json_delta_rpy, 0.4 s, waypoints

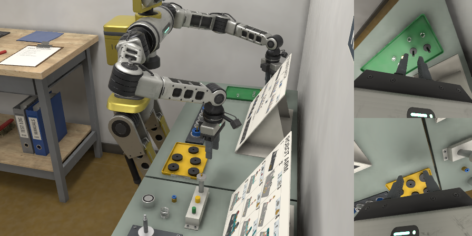R 353 -371 93, 0 0 -100, -23 -97 0, 52. L 541 272 67, 0 0 -100, 60 -80 0, 26. Base. Camera 476 -1458 821, -19 85 -48, 98 21 -1

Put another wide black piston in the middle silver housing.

{"right": {"position": {"x": 0.0, "y": -0.1, "z": -0.1}}, "left": {"position": {"x": 0.4, "y": -0.9, "z": -24.7}, "rotation": {"roll": 0.0, "pitch": 0.1, "yaw": 0.0}}, "base": {"forward": 0.1, "left": 0.0, "turn_left": 0.0}}
